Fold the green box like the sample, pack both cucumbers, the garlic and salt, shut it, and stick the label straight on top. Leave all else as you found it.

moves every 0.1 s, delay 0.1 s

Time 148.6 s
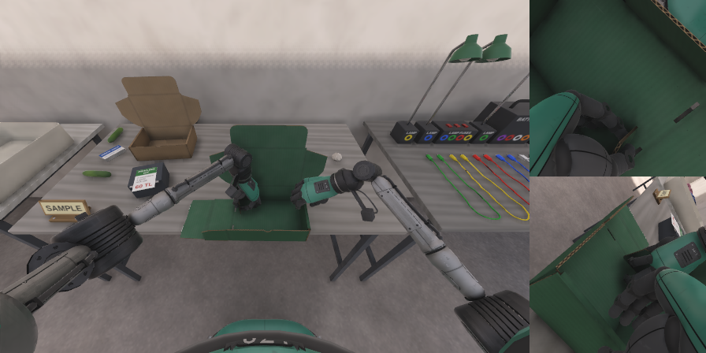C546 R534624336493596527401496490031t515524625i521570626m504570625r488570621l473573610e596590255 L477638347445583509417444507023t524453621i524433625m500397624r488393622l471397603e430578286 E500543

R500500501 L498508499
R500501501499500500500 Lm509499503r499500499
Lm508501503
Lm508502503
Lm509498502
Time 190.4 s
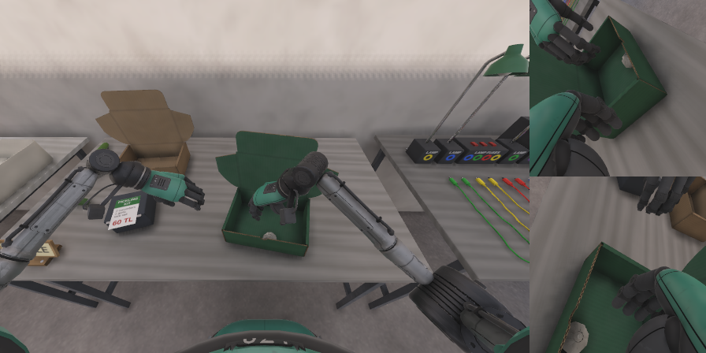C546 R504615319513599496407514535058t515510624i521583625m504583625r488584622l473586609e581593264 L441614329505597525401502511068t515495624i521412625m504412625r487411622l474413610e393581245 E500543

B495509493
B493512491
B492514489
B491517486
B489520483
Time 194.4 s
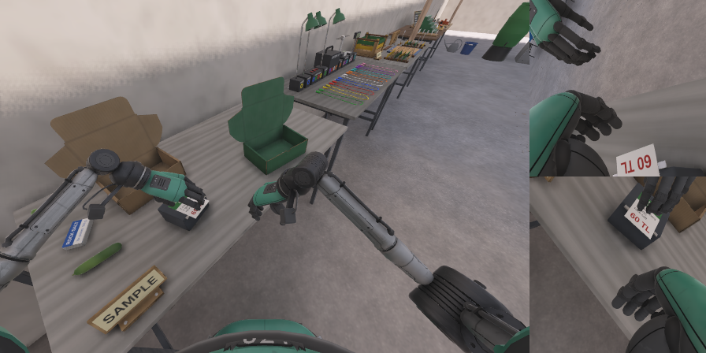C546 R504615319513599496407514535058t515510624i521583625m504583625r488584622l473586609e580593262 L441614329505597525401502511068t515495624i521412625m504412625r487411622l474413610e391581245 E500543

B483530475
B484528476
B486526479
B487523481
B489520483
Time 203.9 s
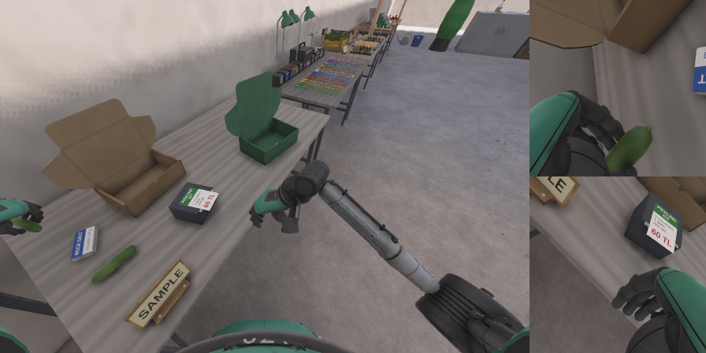C546 R507623309514599493407515533058t515510624i521583625m504583625r488584622l473586609e586595256 L330625321463593510472499404023t516473624i521436625m504434626r487438621l472439609e386575225 E500543

R507518475497498500500 L558488507498504497500
R502508490 L558490508498504496500
L557490507498504496500
L558490506498505496500e501500493
L558490505498505496500
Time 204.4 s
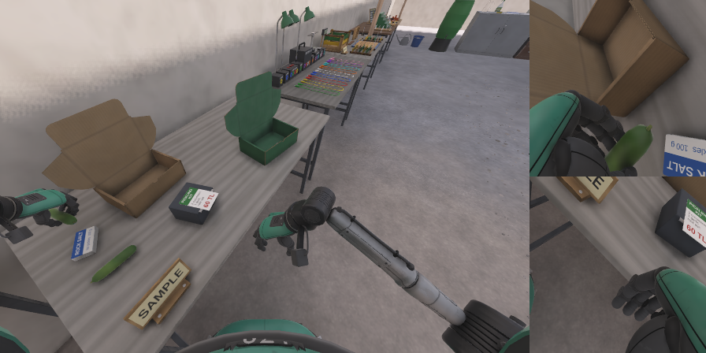C546 R508627302514599490406516531058t515510624i521583625m504583625r488584622l473586609e589596251 L357620324468594509466497406023t516473624i521436625m504434626r487438621l472439609e388577218 E500543

L558490505498506496500
L558491504498506497500
L558492504498506497500
L558493505498506497500
L558493506498506497500r501502499
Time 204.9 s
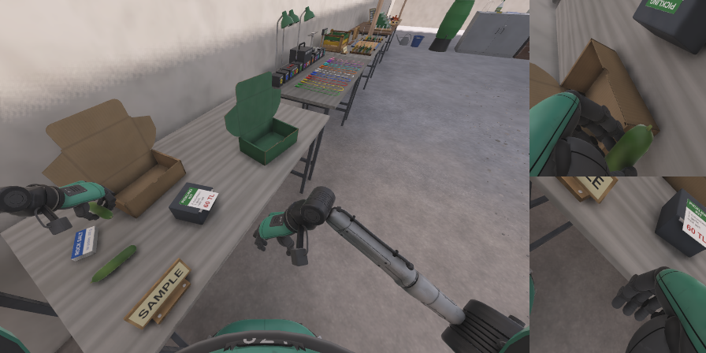C546 R508627302514599490406516531058t515510624i521583625m504583625r488584622l473586609e589596251 L386616326474596508456496410023t516473624i521436625m504434626r487438621l472439609e388578219 E500543

L558494507498506497500
L558495508499506497500
L558496509499506496500
L558496509499505496500t499488497r500501500
L558496510499505497500
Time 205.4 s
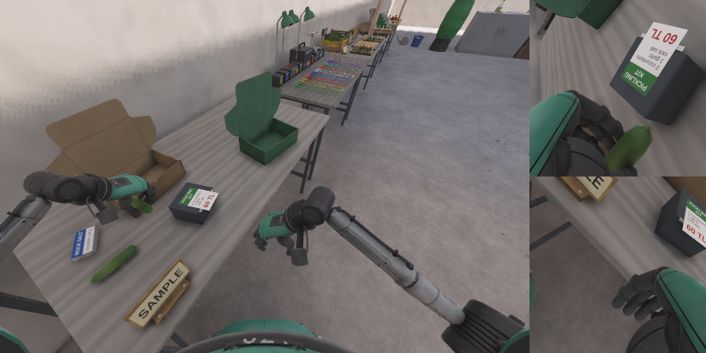C546 R508627302514599490406516531058t515510624i521583625m504583625r488584622l473586609e589596251 L419614330480598507447496416023t516473624i521436625m504435626r488439621l472439609e389580229 E500543

L555496509500505497500
L536497506500504498500
hold
hold
hold
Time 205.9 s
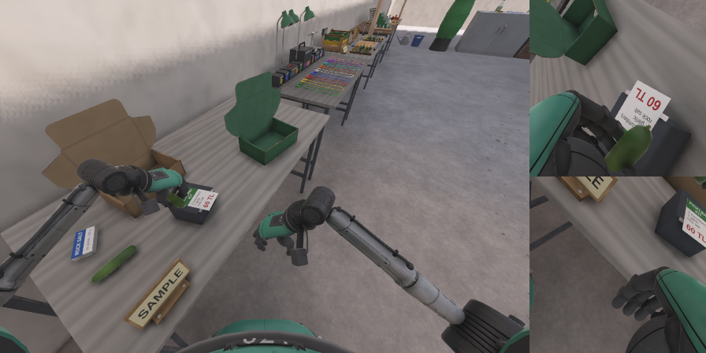C546 R508627302514599490406516531058t515510624i521583625m504583625r488584622l473586609e589596251 L434613333483598508442496418023t515473624i521436625m504434626r488439621l472439609e392583236 E500543

hold
L500500500
R501500500 L500501500
hold
hold
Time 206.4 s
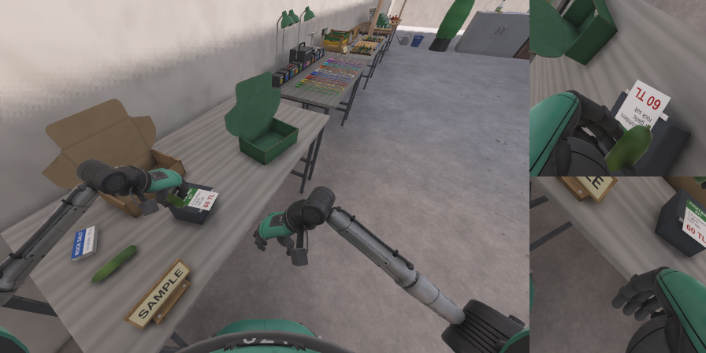C546 R508627302514599490406516531058t515510624i521583625m504583625r488584622l473586609e589596251 L433613333483598508442497418023t515473624i521436625m504434626r488439621l472439609e393583236 E500543

hold
B501499501
B505496502
B511492505
B517487507
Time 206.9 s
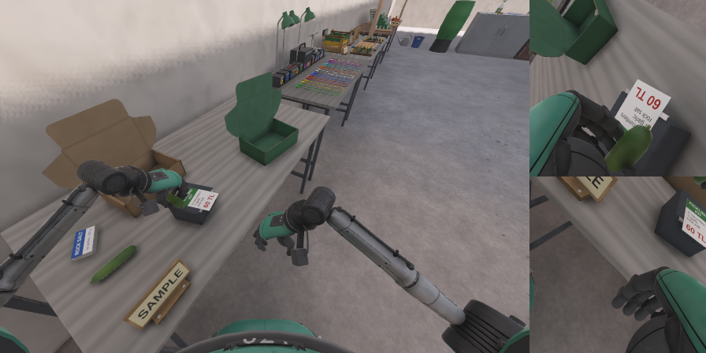C546 R508627303514599491406516531058t515510624i521583625m504583625r488584622l473586609e590596252 L434613333483598508442497418023t515473624i521436625m504434626r488439621l472439609e393583237 E500543

R502500502499500500500 B523483510
B528478512
B533475515
B537472516
B540470518
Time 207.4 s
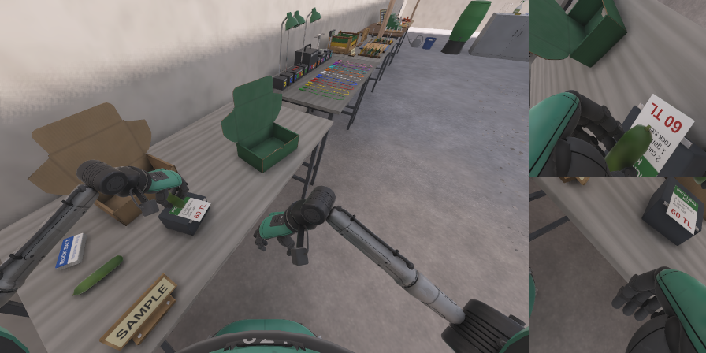C546 R508627302514598490406517531058t515510624i521583625m504583625r488584622l473586609e589596252 L434613333483598508442497418023t515473624i521436625m504434626r488439621l472439609e393583237 E500543

Lt501488497i499505499m500506497 B543467519
B546465521
B549464521
B550463522
B550463522
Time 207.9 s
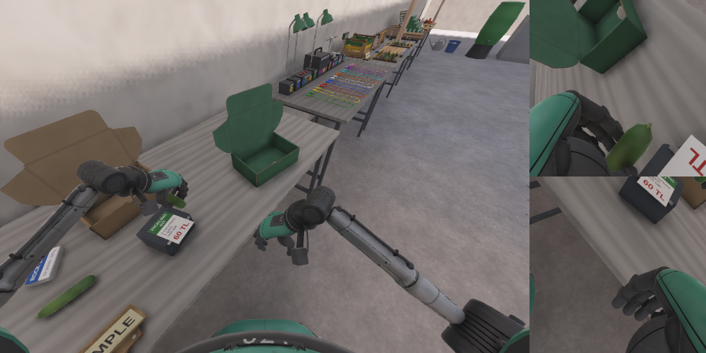C546 R508627302514598490406517531058t515510624i521583625m504583625r488584622l473586609e589596251 L433613333483598508442497418023t516473624i520435625m504435625r488439621l472439609e392583236 E500543

B549463522
B547464521
B545466520
Lt499488497m500505498 B542468519
B539471517
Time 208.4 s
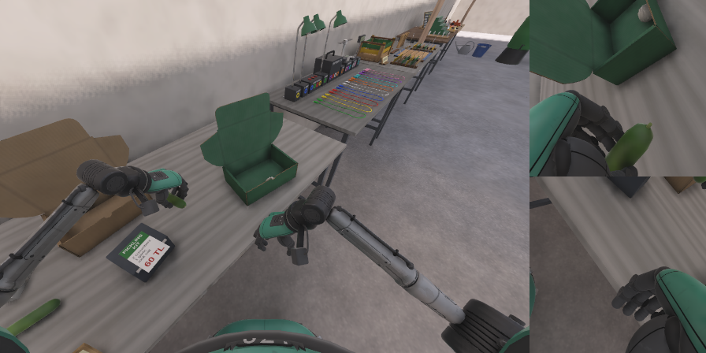C546 R508627302514598490406516531058t515510624i521583625m504583625r488584622l473586609e588596251 L433613333483598508442497418023t516473624i520435625m504435625r488439621l472439609e392583236 E500543

B535473516
B531477514
B526480512
B520485509
B514489506
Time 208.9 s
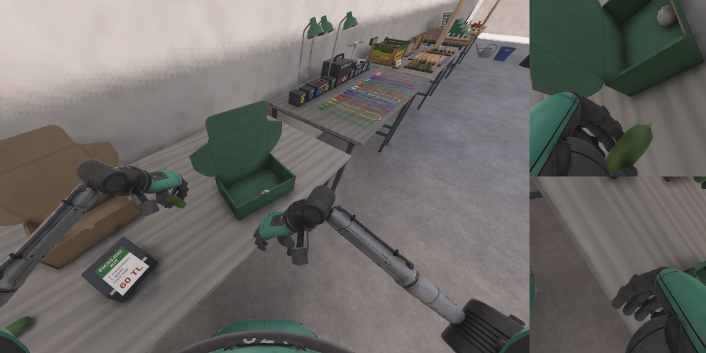C546 R508627302514598489406517531058t515510624i521583625m504583625r488584622l473586609e588596251 L433613333483598508442496418023t516473624i520435625m504435625r488439621l472439609e392583236 E500543

B508494503
hold
Lt498488497
hold
hold
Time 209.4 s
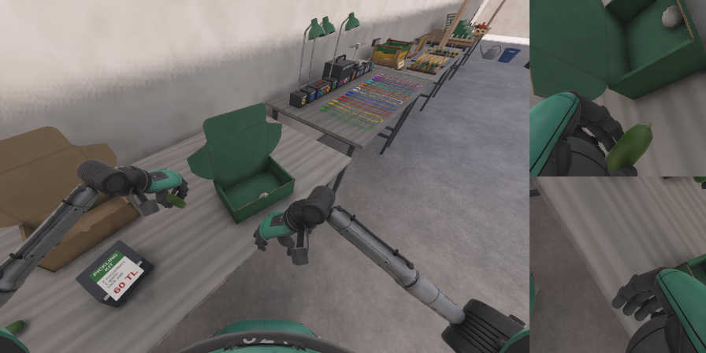C546 R508627302514598490406517531058t515510624i521583625m504583625r488584622l473586609e589596252 L434613333483598508442497418023t516473624i520435625m504435625r488439621l472439609e393583237 E500543

hold
L524499507502503500500
L546499512503506500500
L559498514504507500500
L559498512504506500500
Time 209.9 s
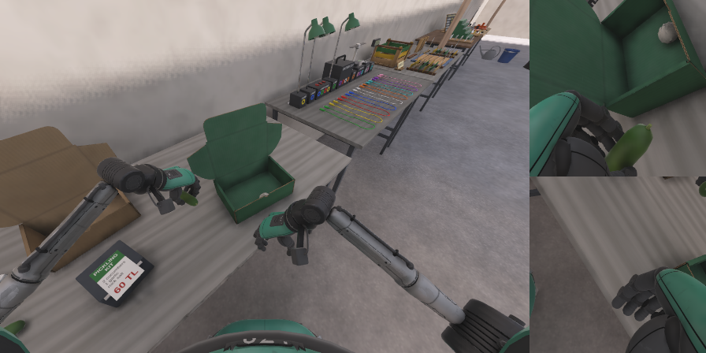C546 R508627302514598490406517531058t515510624i521583625m504583625r488584622l473586609e589596251 L448613337484598512437499422023t515473624i520435625m504435625r488439621l472439609e399587244 E500543

L558498513505506500500
L556499515505507500500
L554500519505508500500
L552501523506508500500
L548502530507508501500
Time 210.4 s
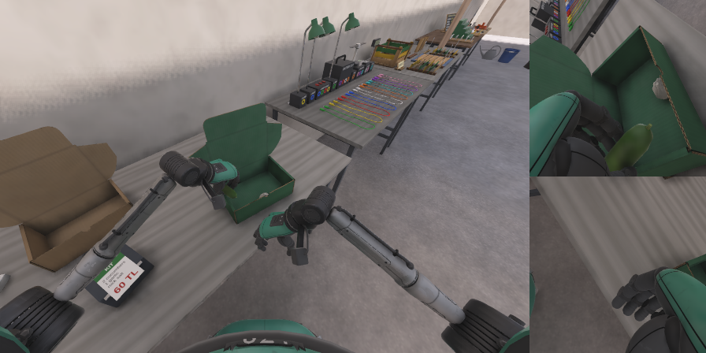C546 R508627302514598490406517531058t515510624i521583625m504583625r488584622l473586609e589596251 L476613346485596522428505430023t515473624i520435625m504435625r488439621l472439609e414593258 E500543

L544503535507509501500
L542503539507509500500
L540503540508509500500
L539502540508509500500
L537505539507508501500e529485527
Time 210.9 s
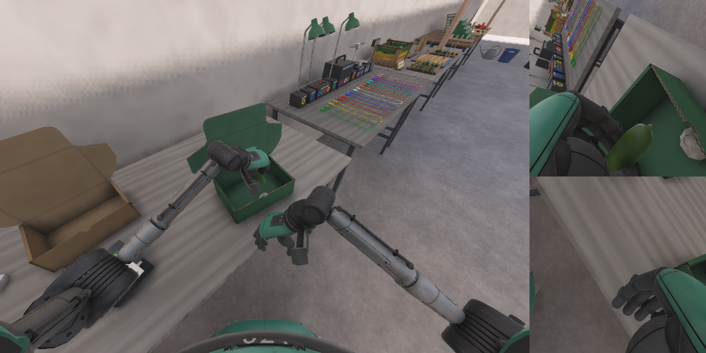C546 R508627302514598490406517531058t515510624i521583625m504583625r488584622l473586609e589596251 L497615366488593535419511443023t515473624i520435625m504435625r488439621l472439609e431590273 E500543

L530516532506506500500e522485522
L521530523505504500500e517492512
L509542512
L503546504501501499500
L498544500
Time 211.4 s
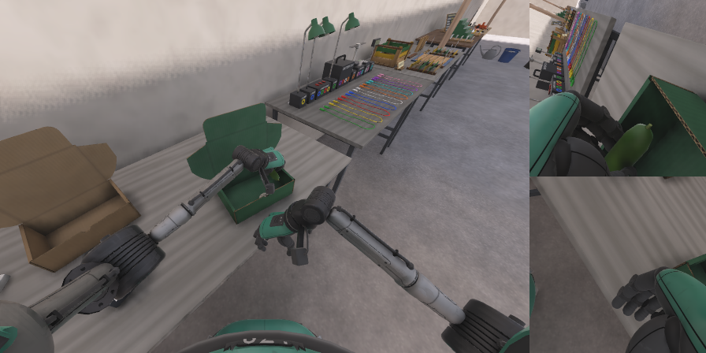C546 R508627302514598490406517531058t515510624i521583625m504583625r488584622l473586609e589596251 L507630376490591541415513449023t515473624i520435625m504435625r488439621l472439609e440587279 E500543

L499537499
L499528500501500500500
L500520499
L499511500t498493498i501504499m500504499
hold
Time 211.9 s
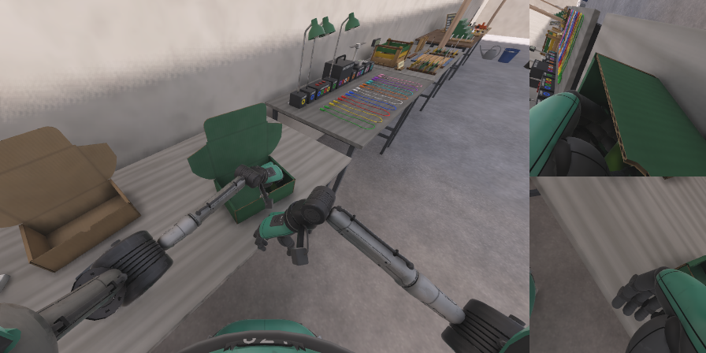C546 R508627302514598490406517531058t515510624i521583625m504583625r488584622l473586609e589596251 L507643376490590542415514449023t515473624i521435625m504435625r488439621l472439609e443588278 E500543

hold
L500499499t498492498i500503499
hold
hold
R502506497 L500498500t500496499i500501500m500502499r500501500
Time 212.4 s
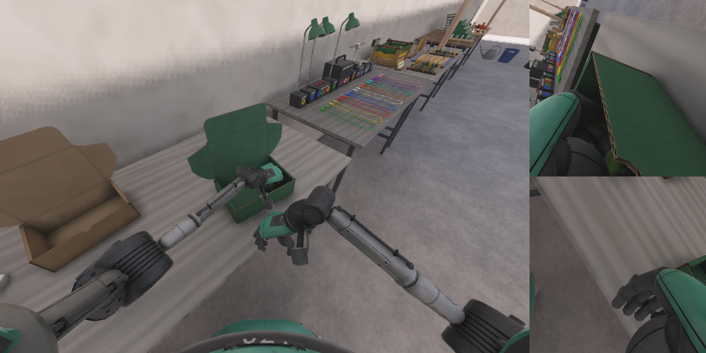C546 R508627302514598490406517531058t515510624i521583625m504583625r488584622l473586609e589596251 L507643376490590542415514449023t515474624i521436625m504435626r488438621l472439609e443588278 E500543

R504512495500501500500 L500495500t501500500i500501500m500501500r500501500
R504511495 L500484500t500501500i500499500m500499500r500499500l500499500
L500472500t500501500i500498500m500498500r500498500l500498500
L500457500t499502500i500497500m500497500r500496500l500497500
L498449499500499500500t500503500i500497500m500497500r500496500l500496500
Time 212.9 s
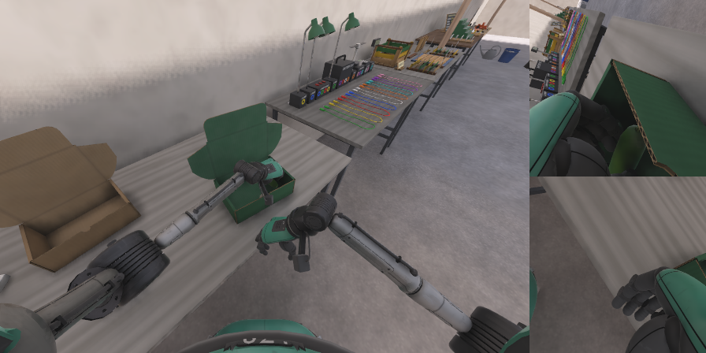C546 R509631301514598489407517532058t515510624i521583625m504583625r488584622l473586609e590596249 L507633376490590542415514449028t515476624i521433625m504433626r488437621l472438609e440587278 E500543

L491448494500496500500t500506500i500493500m500493500r500489500l500491500
L484456487499491500500t500504500l500489500
L473474480499486500500i500495500r500493500l500489500
L466491474499482500500
L461500471500480500500
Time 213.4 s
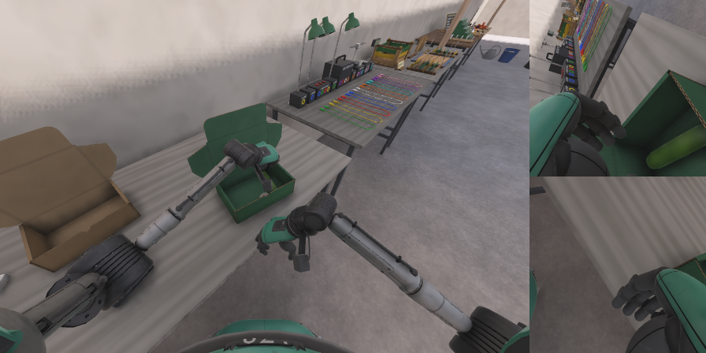C546 R510631301514598489407517532058t515510624i521583625m504583625r488584622l473586609e590596249 L497615369483590539425514435040t515481624i521426625m504426626r488426621l472424609e432590273 E500543

L461502471500480500500
L461502471500480500500
L462503471499480500500
L461503472499479500500
L459503474499479501500
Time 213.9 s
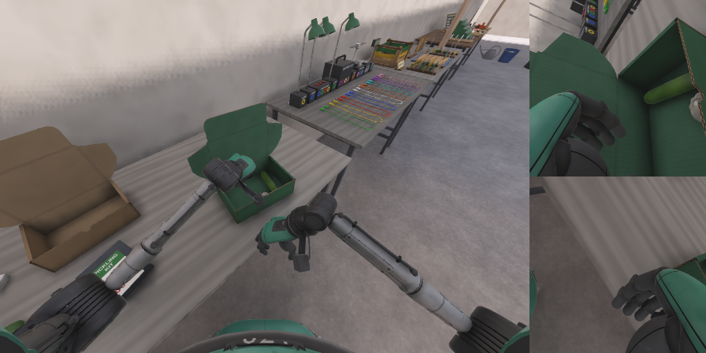C546 R510631301514598489407517532058t515510624i521583625m504583625r488584622l473586609e590596249 L477616354472591531452514414040t515481624i521426625m504426626r488425621l472423609e423597258 E500543

L458503475499480501500
L457503476499480500500
L457503478499480500500
L456504479499479500500e487501479
L455504481499479500500
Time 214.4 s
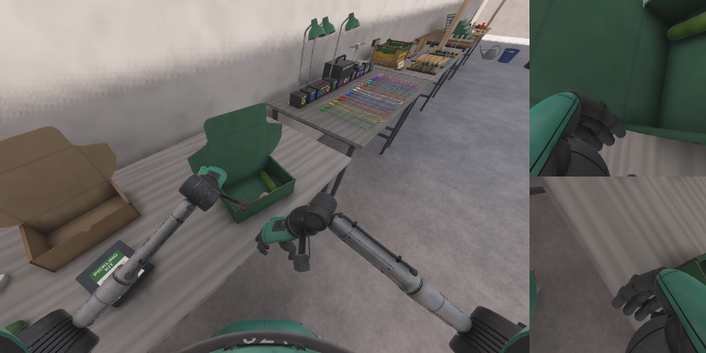C546 R510631301514598489407517532058t515510624i521583625m504583625r488584622l473586609e590596249 L455617342463591519484514402040t515481624i521426625m504426626r488425621l472423609e417599246 E500543

L453504482499480499500
L451504484499480499500
L450504485499480499500
L450503486499480499500
L449503485499480499500
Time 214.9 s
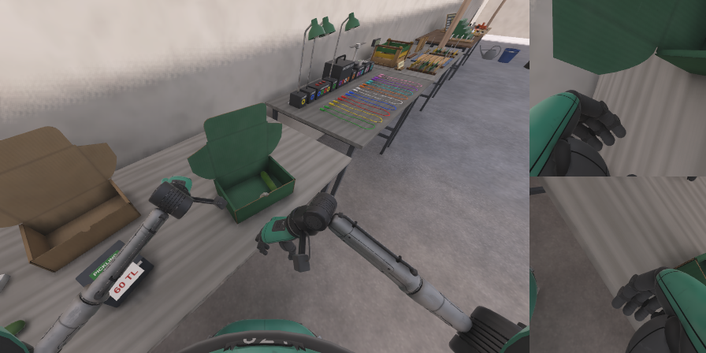C546 R510631301514598490407517532058t515510624i521583625m504583625r488584622l473586609e590596249 L428618332462592503522513403040t515481624i521426625m504426626r488425621l472423609e411598236 E500543

L448502484500480498500
L447501482500480498500e489495483
L446501481500480498500e490494483
L446501480500480499500e492495483
L447500479501480499500e494496483
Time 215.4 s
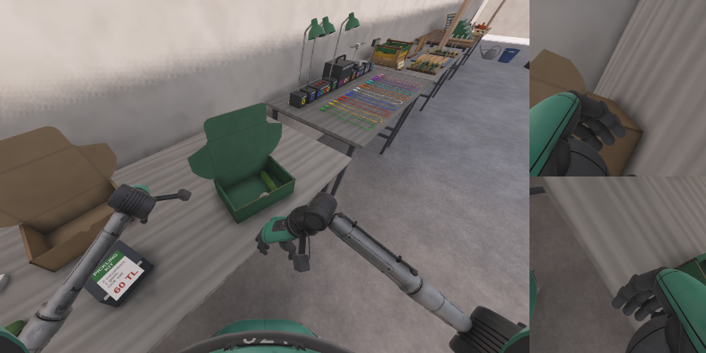C546 R510631301514598490407517532058t515510624i521583625m504583625r488584622l473586609e590596249 L404619323466594492551512415040t515481624i521426625m504426626r488425621l472423609e407596227 E500543

L447499477501481498500
L447499477501481498500
L447499476502481498500
L447500476502481499500
L447501476501481498500
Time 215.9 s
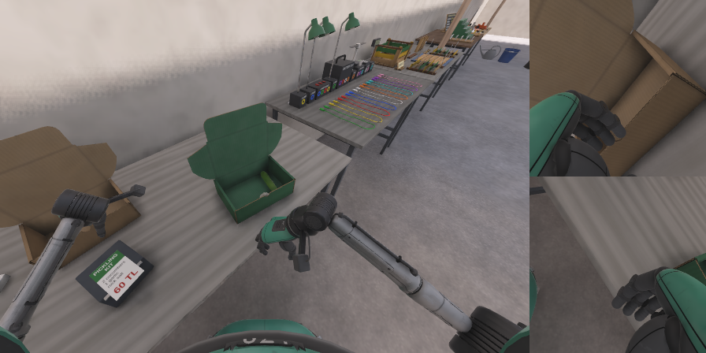C546 R510631301514598490407517532058t515510624i521583625m504583625r488584622l473586609e590596249 L375618310474595484579511440040t515481624i521426625m504426626r488425621l472423609e406594219 E500543

L447502477501481498500e497497496
L447503477501482498500
L447504477501482498500
L447505477501481498500
L447505477501481498500
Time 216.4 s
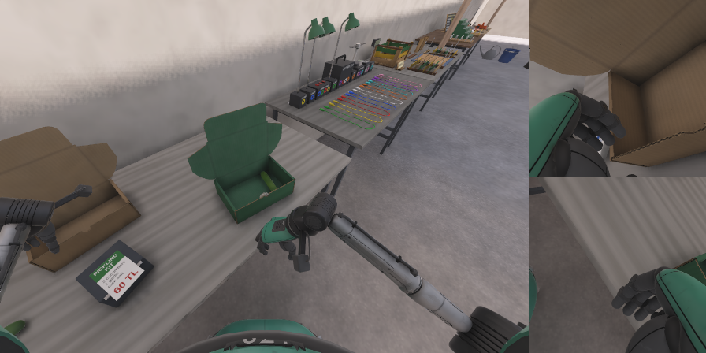C546 R510631301514598490407517532058t515510624i521583625m504583625r488584622l473586609e590596249 L351620299484597480594508466040t515481624i521426625m504426626r488425621l472423609e404593219 E500543

L447505477501481498500
L447506477501481498500e488492513
L447507477501480498500e485490515
L446506477501481498500
L446507478501481498500
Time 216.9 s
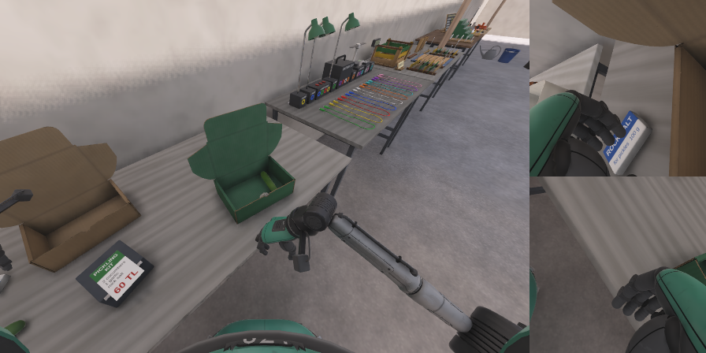C546 R510631301514598490407517532058t515510624i521583625m504583625r488584622l473586609e590596249 L322624286498598479600503502040t515481624i521426625m504426626r488425621l472423609e398589226 E500543

L446506478501481498500
L450506479500482498500
L467503486500488499500
hold
hold
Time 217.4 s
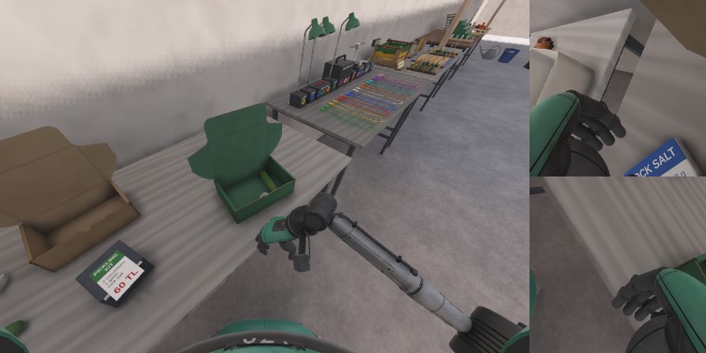C546 R510631301514598490407517532058t515510624i521583625m504583625r488584622l473586609e591596249 L306626279506598480597499523040t515481624i521426625m504426626r488425621l472423609e391581236 E500543

L501499500
hold
L505500498t500505500i500495500m500495499r500495500l500495500
L514500493t500510500i500490500m500489499r500489500l501491500
L517500491t500515500i500485500m500485500r500485500l500486499
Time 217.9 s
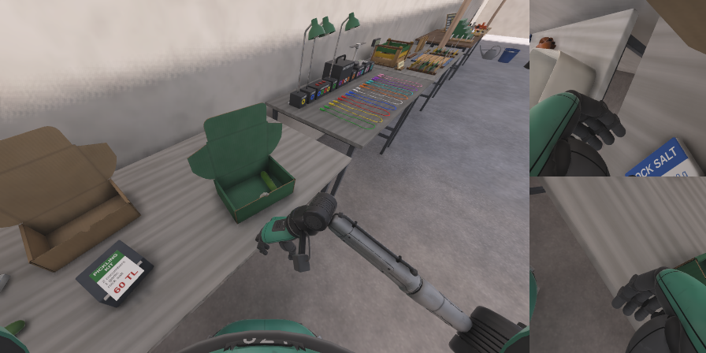C546 R510631301514598489407517532058t515510624i521583625m504583625r488584622l473586609e591596249 L308626277505598480597500523050t515485624i521421626m504421625r488420621l472418610e393583234 E500543

L511499494t500517500i500483500m500483500r500483500l500485497
Lt500518500i500483500m500483500r500486500l500486495
Lt500513500i499491501m500488500r500489500l500491496
Li499495500r500493500
L500503501t501497500i500502500m500504500r500503500l500503501
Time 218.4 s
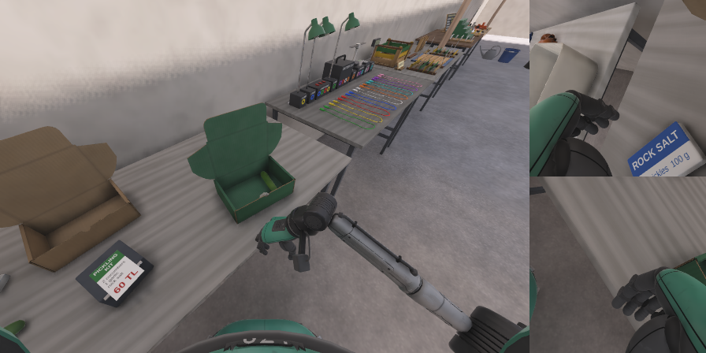C546 R510631301514598489407517532058t515510624i521583625m504583625r488584622l473586609e591596249 L311626276505598480597500523094t515508624i521400626m504398626r488399622l472399604e394585231 E500543

L500516501m500504499r500505500l500504502
L500531502t500496500i500503500m500504500l500502501
L500537502t500497500i500503500m500503500
L499534502t500499500i500499499m500501500l500501500
L499527500t500494501i500501500m500503500
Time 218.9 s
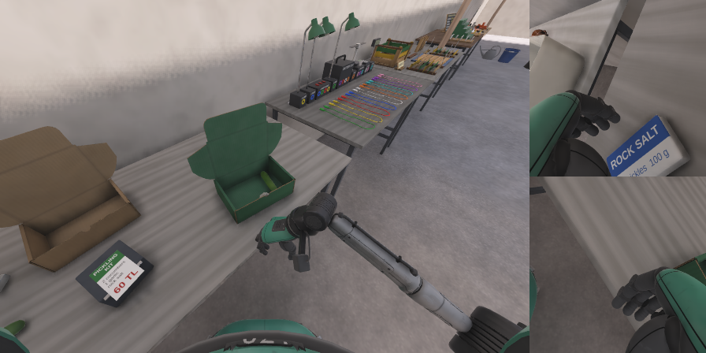C546 R510631301514598490407517532058t515510624i521583625m504583625r488584622l473586609e591596249 L311639277505598479597500523084t515502625i521403626m504404625r488404622l472403606e396587234 E500543

L500520500t500501500i500499500m501500500
L501510500t500496500i500502500m500502500
Lt500502499m500499500
Lt500499500i500501500m500501500
Lt500502500i500501500m500499500
hold
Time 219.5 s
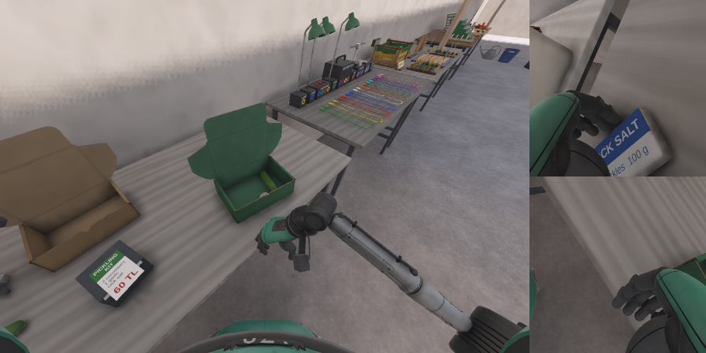C546 R510631301514598490407517532058t515510624i521583625m504583625r488584622l473586609e590596249 L311645277505598480597500523082t515501625i521404625m504405625r488404622l472404606e396587236 E500543

Lt500495500i500505500m500506500r500505500l500514503
Lt500490500i500511500m500512500r500511500
Lt500490500i500512500m500512500r500512500l500512502
Lt500490500i500512500m500512500r500512500l500507501
Lt500491500i500512500m500505500r500510500
Lt500491500i500505500m500505500r500505500
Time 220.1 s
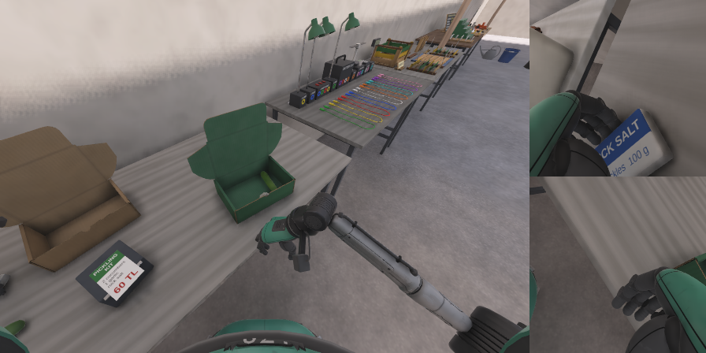C546 R510631301514598490407517532058t515510624i521583625m504583625r488584622l473586609e590596249 L310644277504598480597501523054t515488625i521418625m504420625r488420622l472421609e396587236 E500543

Lt500503500i500505500m500499500r500501500
Lt499500500i500502500m500501500l501502500
Lt499494499i500504500m500502499r500501500
Lt500488498i500506499m500504499r500502500
Lt501488498i500507499m500504499
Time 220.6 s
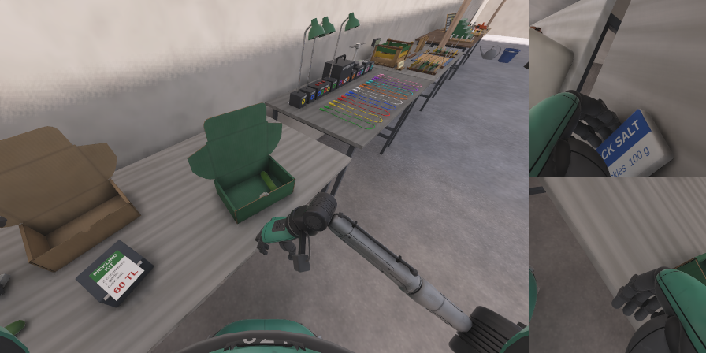C546 R510631301514598490407517532058t515510624i521583625m504583625r488584622l473586609e590596249 L310644277504598480597501523052t515487625i520420625m504420625r488421622l473423610e396587236 E500543

Lt500488498i500509499m500506499r500503499l500502500
L500497500t500488499
L500493500i500509499m500506499
L500484500
L500474499e495496492
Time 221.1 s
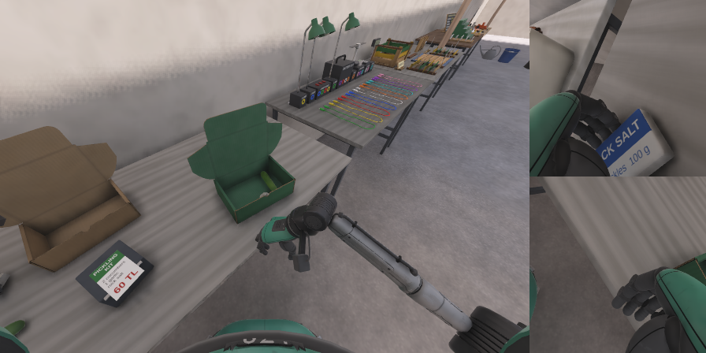C546 R510631301514598489407517532058t515510624i521583625m504583625r488584622l473586609e591596249 L311642277505598480597500523051t516488624i520422625m504422625r487422621l473425610e396587235 E500543

L499465499
L499461500
L500468500
L500483500
hold
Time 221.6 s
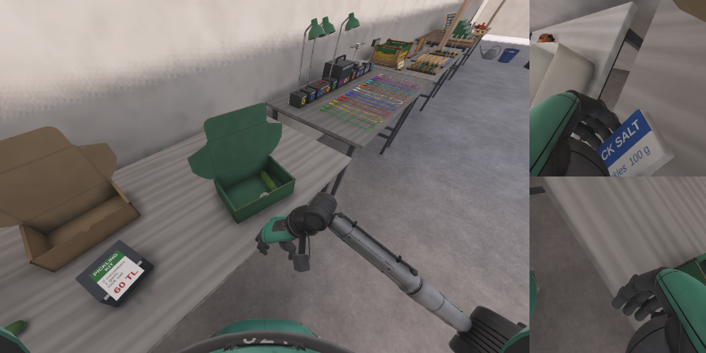C546 R510631301514598490407517532058t515510624i521583625m504583625r488584622l473586609e590596249 L311627277504598480597500523051t516488624i520422625m504422625r487422621l473425610e394585232 E500543

L500499500t499486499
hold
L503498502500502500500
L518494509500508500500
L535489516500515501500
L545485520499519501500
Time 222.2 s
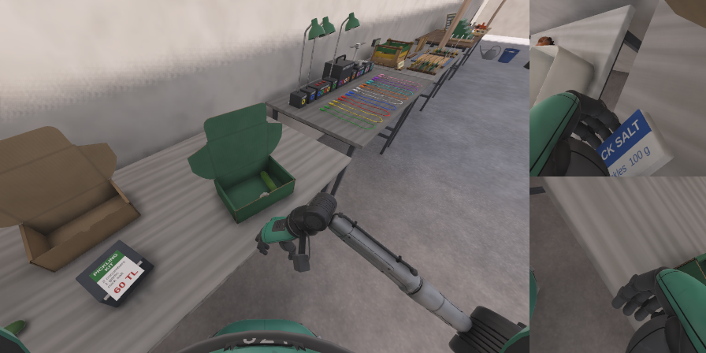C546 R510631301514598489407517532058t515510624i521583625m504583625r488584622l473586609e591596249 L315626279503598479599500516051t515488625i520422625m504422625r487422621l473425610e397588228 E500543

L547484521499520501500
L546485522499520500500e510506482
L546486522499520500500
L546486522499520500500
L548487522499520500500
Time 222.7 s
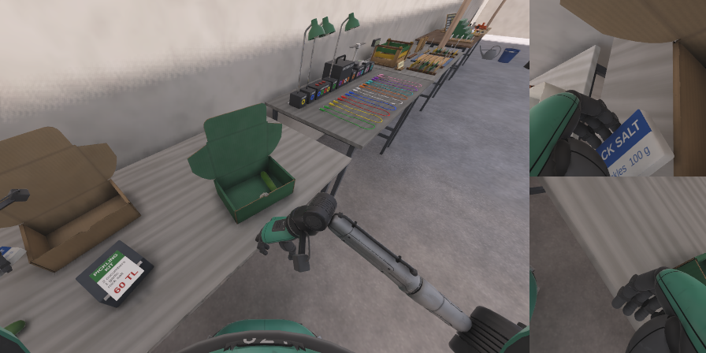C546 R510631301514598489407517532058t515510624i521583625m504583625r488584622l473586609e591596249 L340618291492597478597503478051t515488625i520422625m504422625r487422621l473425610e402592220 E500543

L549488523499520500500
L549490524499521500500e501501495
L549492524498521500500e499500497
L550494524498520500500e499500500
L551496525498520500500e500500504
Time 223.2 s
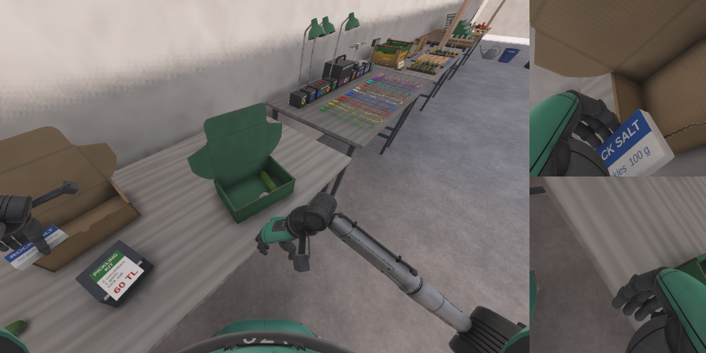C546 R510631301514598489407517532058t515510624i521583625m504583625r488584622l473586609e590596249 L361614301484597479585503448051t515488625i520422625m504422625r487422621l473425610e403592218 E500543

L552500526498520500500e499500507
L553503526498520500500
L553505526498519500500
L553506526498519500500
L553506525498519500500
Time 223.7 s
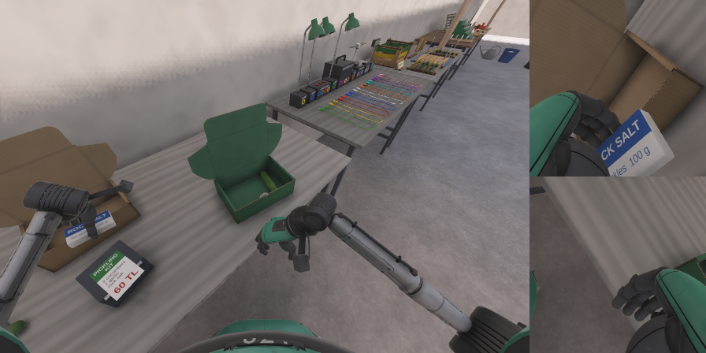C546 R510631301514598490407517532058t515510624i521583625m504583625r488584622l473586609e590596249 L387615314477596482563501423051t515488625i520422625m504422625r487422621l473425610e403593224 E500543

L553505524499520500500
L553503522499520499500
L553502521500520499500
L553501519500520500500e505502519
L552500518501520500500
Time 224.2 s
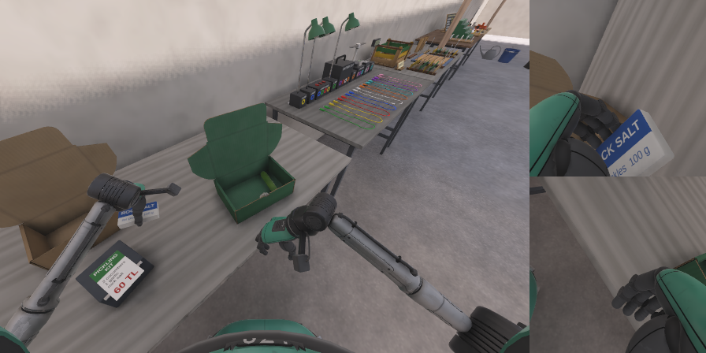C546 R510631301514598490407517532058t515510624i521583625m504583625r488584622l473586609e590596249 L414617326471595489533499406051t515488625i520422625m504422625r487422621l473425610e406595234 E500543

L551499517501521500500
L551498516501521500500
L549497516501520500500
L547497518501520499500
L545497520500520499500
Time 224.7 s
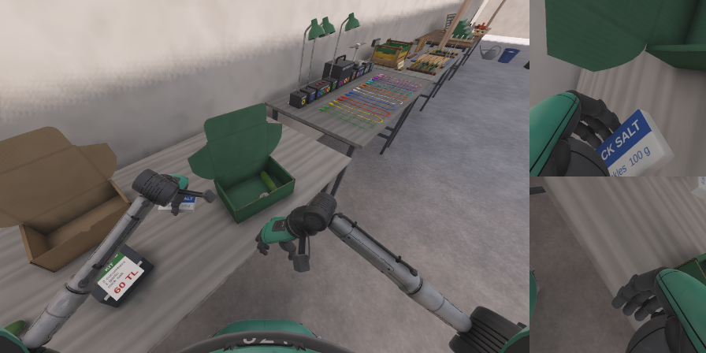C546 R510631301514598490407517532058t515510624i521583625m504583625r488584622l473586609e590596249 L439617335468595501498500400051t515488625i520422625m504422625r487422621l473425610e411596244 E500543

L543498522500520499500
L541498524500520498500
L539499525500520497500
L537498527499520497500
L536499528499520498500
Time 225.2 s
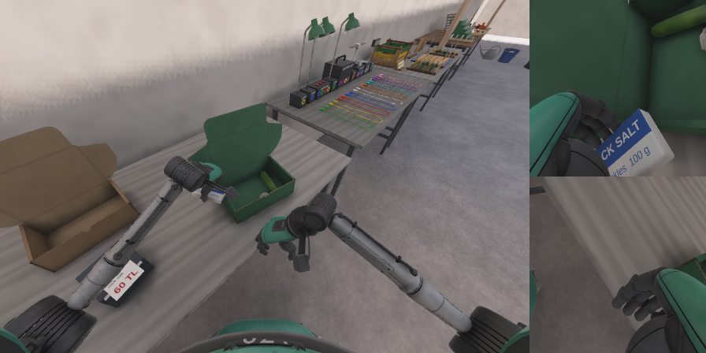C546 R510631301514598490407517532058t515510624i521583625m504583625r488584622l473586609e590596249 L460616347473596511464500407051t515488625i520422625m504422625r487422621l473425610e418595257 E500543

L534499530499520498500
L533500531498520497500
L533500532498520497500
L533500532498520497500
L531502531498519497500
